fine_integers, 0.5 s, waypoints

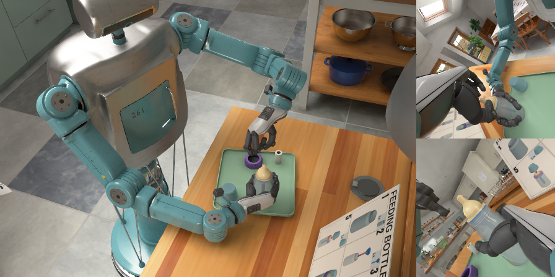R 532 91 73, -46 89 -1, 89 46 0, 18, tips 15 26 123, 21 66 124, 4 52 124. L 518 81 169, 22 -23 -95, 11 97 -21, 15, tips 17 -26 106, 18 -68 108, 7 -43 74. Base. Camera 1025 -592 1067, -52 49 -70, 73 68 -6
53183,9136,7264,-8567,-14054,-8421,1801,1539,2604,12326,2098,6593,12437,416,5218,12435,51782,8116,16950,1287,28840,-3291,1459,1704,-2598,10624,1753,-6777,10790,652,-4339,7401,0,0,0

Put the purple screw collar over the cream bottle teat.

53163,9168,7261,-8571,-14056,-8418,352,1583,3311,12223,2084,6364,12362,428,4965,12351,48331,11030,13710,-7995,29290,-2693,1501,1698,-2590,10630,1754,-6783,10786,653,-4340,7413,0,1,0
